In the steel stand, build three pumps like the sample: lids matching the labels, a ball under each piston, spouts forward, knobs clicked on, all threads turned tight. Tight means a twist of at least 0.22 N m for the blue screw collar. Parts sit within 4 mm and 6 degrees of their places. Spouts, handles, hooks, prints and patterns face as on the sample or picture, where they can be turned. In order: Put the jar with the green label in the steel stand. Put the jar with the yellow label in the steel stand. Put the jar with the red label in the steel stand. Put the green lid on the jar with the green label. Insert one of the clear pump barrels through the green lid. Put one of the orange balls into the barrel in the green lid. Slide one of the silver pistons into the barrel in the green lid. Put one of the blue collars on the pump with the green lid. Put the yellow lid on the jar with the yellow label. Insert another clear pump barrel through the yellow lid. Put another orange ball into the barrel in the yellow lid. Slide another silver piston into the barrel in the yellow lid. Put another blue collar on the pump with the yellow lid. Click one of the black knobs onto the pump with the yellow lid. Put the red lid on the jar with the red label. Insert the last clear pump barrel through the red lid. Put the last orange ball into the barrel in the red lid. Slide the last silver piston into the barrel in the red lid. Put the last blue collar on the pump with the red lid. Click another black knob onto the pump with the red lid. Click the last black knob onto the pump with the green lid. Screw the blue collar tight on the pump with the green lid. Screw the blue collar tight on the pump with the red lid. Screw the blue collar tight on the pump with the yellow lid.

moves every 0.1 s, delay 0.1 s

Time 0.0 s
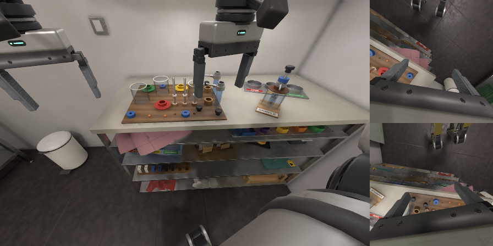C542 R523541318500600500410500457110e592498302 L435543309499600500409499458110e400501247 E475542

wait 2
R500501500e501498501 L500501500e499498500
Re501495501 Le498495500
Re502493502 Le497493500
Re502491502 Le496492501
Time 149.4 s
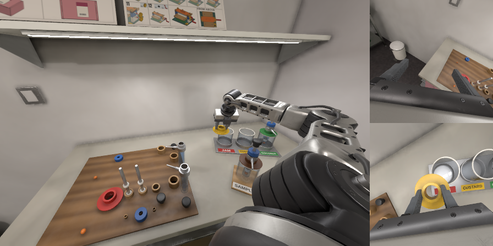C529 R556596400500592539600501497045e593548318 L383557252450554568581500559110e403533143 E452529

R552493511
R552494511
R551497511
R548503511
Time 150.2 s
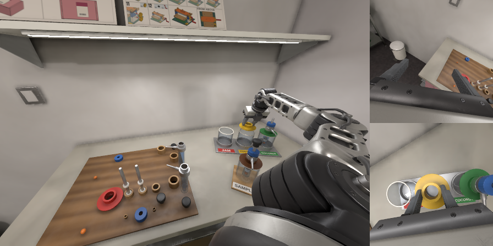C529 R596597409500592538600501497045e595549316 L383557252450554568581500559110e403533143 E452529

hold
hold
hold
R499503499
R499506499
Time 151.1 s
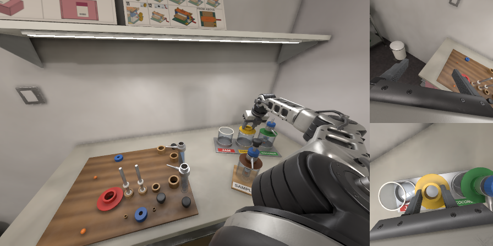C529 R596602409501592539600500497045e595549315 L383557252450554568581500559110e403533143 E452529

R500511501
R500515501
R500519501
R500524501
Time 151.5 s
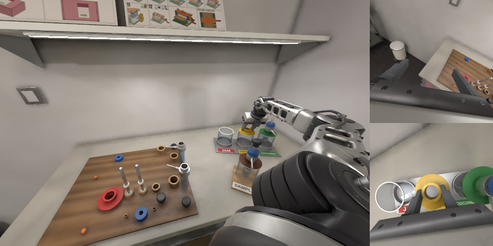C528 R597604410501592540600500497045e595549317 L383558252450554568581500559110e403533144 E452529

R501523501498500501500
hold
hold
hold
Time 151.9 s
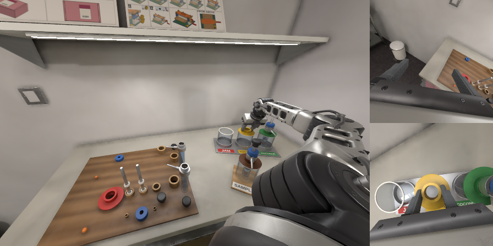C528 R597605411501591542600500497045e595549317 L383558252451554568581499559110e404533144 E452529

R501517500498500501500
R500510500
R500505500499500500500
R499500500500500500500
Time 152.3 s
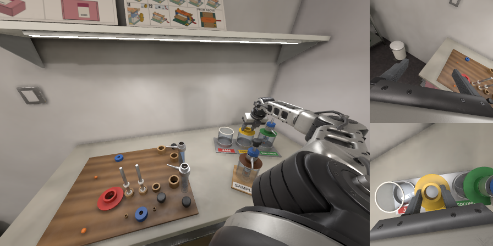C528 R596604409501591541600500497045e596549315 L383557252450554568581500559110e403533143 E452529

R499497500
R499494500
R499493500
hold
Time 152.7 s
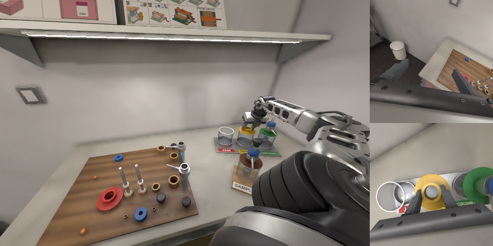C529 R596603409501591541600500497045e596549314 L383557252450554568581500559110e403533143 E452529

hold
hold
R501502500
R502505500e500504498
R502507500
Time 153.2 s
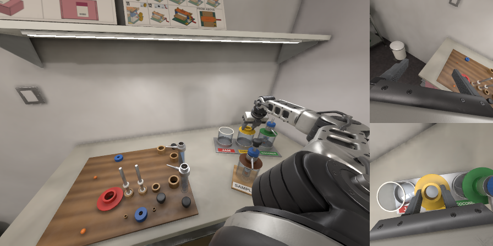C529 R596603409501591541600500498045e596549314 L383557252450554568581500559110e403533143 E452529

R501506500
R501503499
R501501499
hold
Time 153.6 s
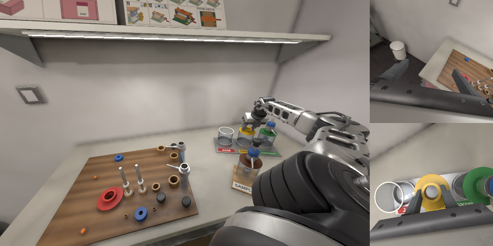C528 R597604409501591542600500498045e596550314 L383557252450554568581500559110e403533143 E452529

hold
hold
R500501500500500500518
hold
hold
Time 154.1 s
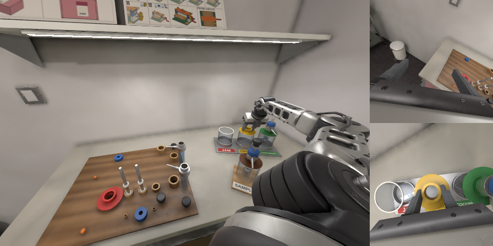C529 R597604409501591542600500498045e596550314 L383557252450554568581500559110e403533143 E452529

hold
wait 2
R501492500
R499483499
R491482494498499500500
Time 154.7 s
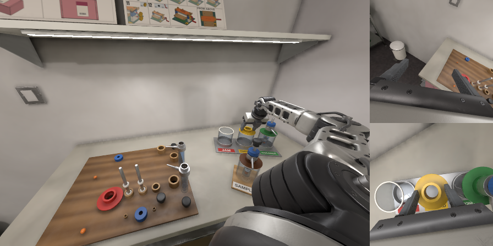C529 R597603409501591542600500497063e596550314 L383557252450554568581500559110e403533143 E452529

R483486486496500500488
R473489477494500500500e505504493
R464491470492500500500
R459492467491500501500
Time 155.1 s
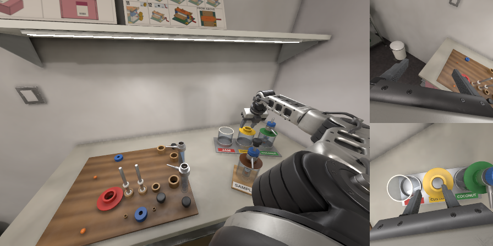C529 R590597403501593537600500498051e598550311 L383557252450554568581500559110e403533143 E452529

R458494465490500501500
R458494465490500501500e501500498
R458494465490500500500e499501501
R458494465491500500500e497498505
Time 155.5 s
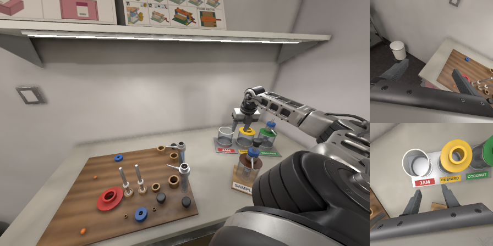C529 R572593388501597524600500498051e599550309 L383557252450554568581500559110e403533143 E452529

R457495465490500501500e496496507
R457495465490500501500e495497508
R457495465490500501500e492496512
R457494465490500501500e490495514
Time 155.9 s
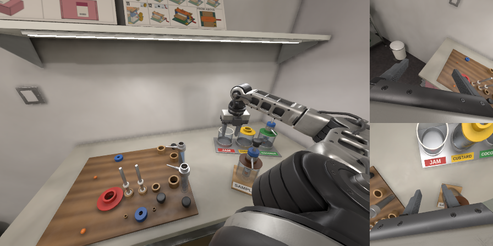C529 R554591373501599511600500497051e598549312 L383557252450554568581500559110e403533143 E452529

R458495464490500500500
R458495465491500500500
R458495465490500501500
R457495465490500501500
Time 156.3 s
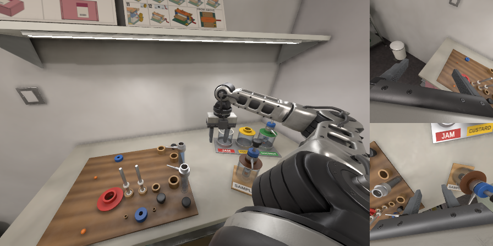C529 R536589358501600498600499497051e593547318 L383558252450554568581500559110e403533143 E452529

R458496465490500501500
R458498465490500501500
R458499465491500501500
R461502467492500501500
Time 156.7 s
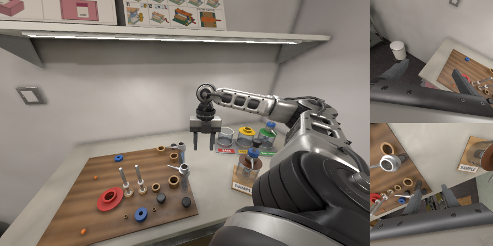C529 R518587343500599483600500497051e585542327 L383558252450554568581500559110e403533143 E452529

R465505471492500501500
R475509480493500500500
R486511488495500500500
R494507495
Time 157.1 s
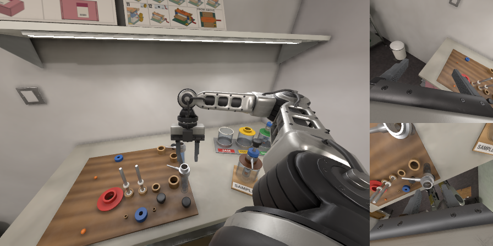C529 R503589330500596472600499497051e574539334 L383558252450554568581500559110e403533143 E452529

hold
R500500500
hold
R501502500
R500508501
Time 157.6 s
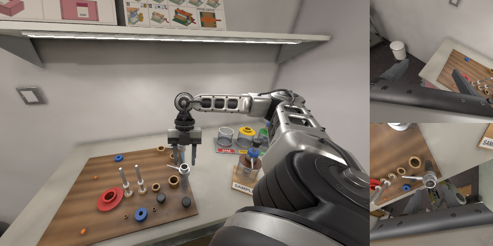C529 R501591329499596470600500497051e573539335 L383558252450554568581500559110e403533143 E452529

R500514501
R499515502
R500513502
R500508501
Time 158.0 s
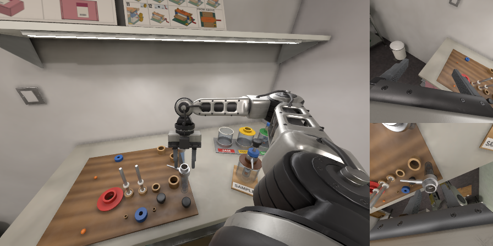C529 R501596329500595470600500497051e573540335 L383558252450554568581500559110e403533143 E452529

hold
hold
R500500500500500500460
R500500500500500500460
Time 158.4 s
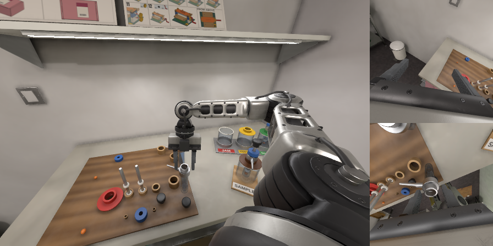C529 R501598330499596470600500497051e573540335 L383558252450554568581500559110e403533143 E452529

R500500500500500500460
R500500500500500500490
R500500500500500500490
R500500500500500501490
hold
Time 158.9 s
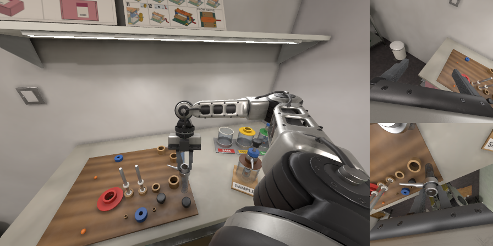C529 R501598330500595470600500497030e573540335 L383558252450554568581500559110e403533143 E452529

hold
hold
hold
R501492500500499500500
R504484501500497500500
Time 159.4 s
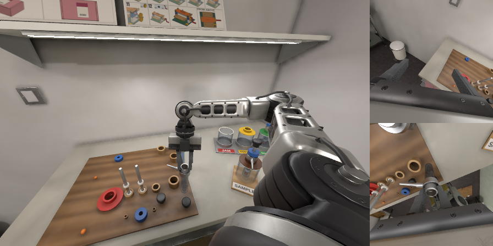C529 R501598330499595470600500497030e573540335 L383558252450554568581500559110e403533143 E452529

R515482506500492500500
R527482510500487500500
R537483514500484500500
R541483516500482500500
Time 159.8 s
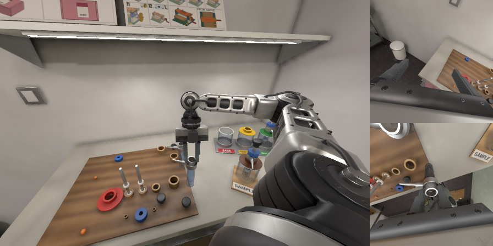C529 R510590333503596471599500512030e577540332 L383558252450554568581500559110e403533143 E452529

R541484517500481500500
R539485517500482499500
R529489513500487499500
R518493508500492500500
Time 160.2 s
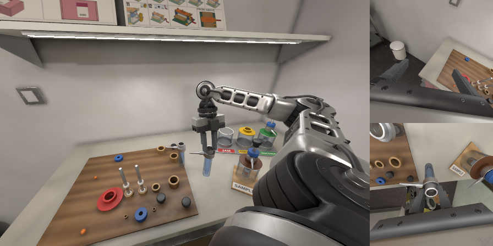C529 R527583340511595472593500537030e585542326 L383558252450554568581500559110e403533143 E452529

R512496506500494500500e503504496
R511496506500495500500
R511495506500495500500
R511495506500495500500
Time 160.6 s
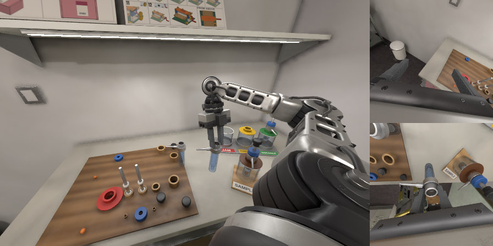C529 R533581343513595473589501546030e588543324 L383557252450554568581500559110e403533143 E452529

R511496506501495500500e504493496 Le501500500
R513495507501493500500e505488495 Le500501500
R517494509500492499500e506486494 Le500502500
R518493510500492500500e505488493
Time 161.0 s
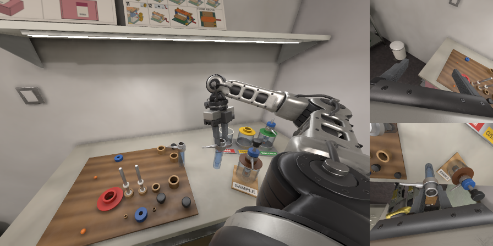C529 R538579346516596475584500554030e590541322 L383558252450554568581500559110e403534143 E452529

R518493511500491500500e505490493
R522491514500489500500e505488493
R530488520500485500500e506484491
R536486525500482500500e505482491
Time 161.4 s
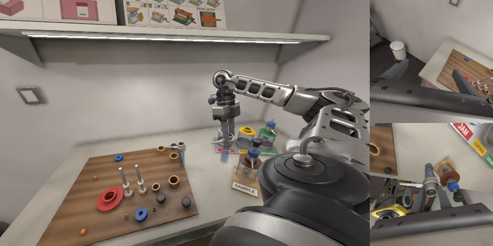C529 R547576351519596478575500566030e592536319 L383558252450554568581500559110e403534143 E452529

R536486527500481500500e503484493
R534485529500481500500e501486495
R534485531501481500500e498485498
R533486532501481499500e496483499
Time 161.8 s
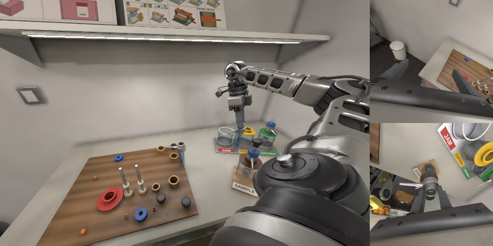C529 R563569363524596484554501584030e593529316 L383558252450554568581500559110e403534143 E452529

R532486533500481500500e493481501
R530487534500481500500e490479503
R529487535500481500500e486479506
R528488537501481500500e483481508
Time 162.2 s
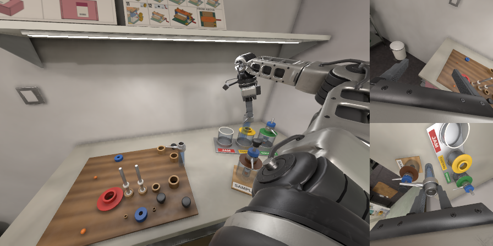C529 R577563378528596491528501596030e590521317 L383557252450554568581500559110e403534143 E452529

R527490538501481500500e482490513 Le501497500
R525492537501481499500
R523495535500483499500
R521498532500485500500
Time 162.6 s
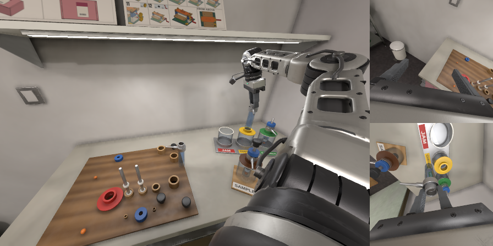C529 R588559394530595499501500600030e582516322 L383557252450554568581500559110e403533143 E452529

R516501526501487500500
R512505520501490500500
R511507517500492500500
R510508516500492500500
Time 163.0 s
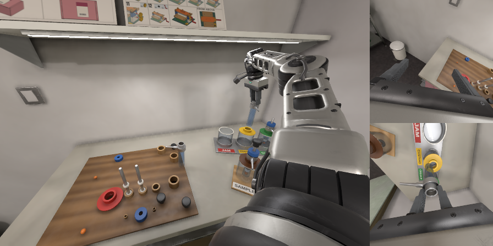C529 R595560404529596504483500599030e573517330 L383557252450554568581500559110e403533143 E452529

R506511512501493500500
R503514506500495500500
R501510502500497500500
hold
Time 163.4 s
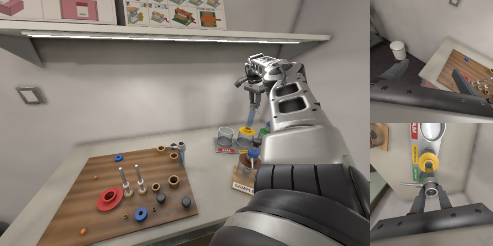C529 R597565408529596507475500597030e567522334 L383557252450554568581500559110e403533143 E452529

R500500500
hold
hold
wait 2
R500500499
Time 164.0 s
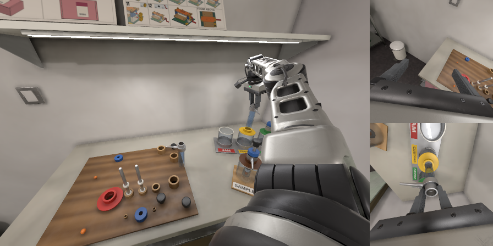C529 R597565408529596508474500597030e568522334 L383557252450554568581500559110e403533143 E452529

hold
R501499499
hold
hold
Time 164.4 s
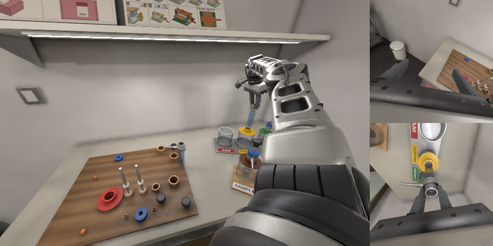C529 R597565408529596508474500597030e569522334 L383557252450554568581500559110e403533143 E452529

hold
R499507500
R499513499501500500500
R500513499
R499509500
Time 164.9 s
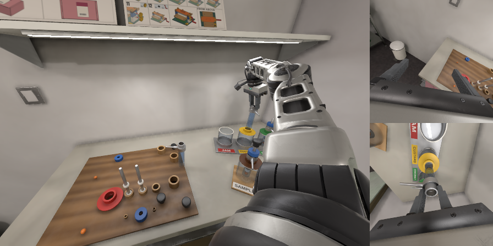C529 R597568408529595508474500597030e571522332 L383558252450554568581500559110e403533143 E452529

R499505500
R500505501500500501500
hold
R500505501
